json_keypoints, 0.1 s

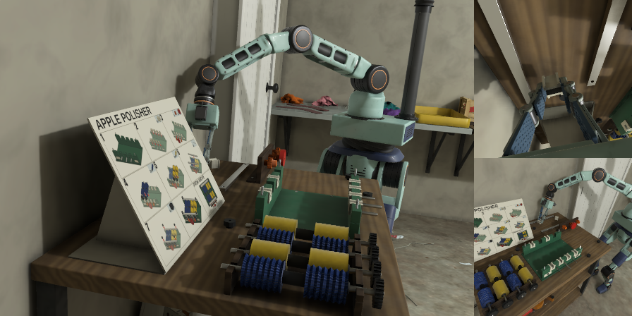R 705 -303 52, 41 20 -89, -44 90 0, 28. Base. Camera 1805 445 400, -85 -47 -23, -50 86 7
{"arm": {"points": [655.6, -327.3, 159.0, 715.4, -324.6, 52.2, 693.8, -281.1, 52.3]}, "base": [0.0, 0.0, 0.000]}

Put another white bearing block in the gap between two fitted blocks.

{"arm": {"points": [668.2, -282.8, 186.0, 726.1, -277.7, 79.2, 709.4, -241.6, 79.3]}, "base": [-0.1, 0.2, 0.000]}
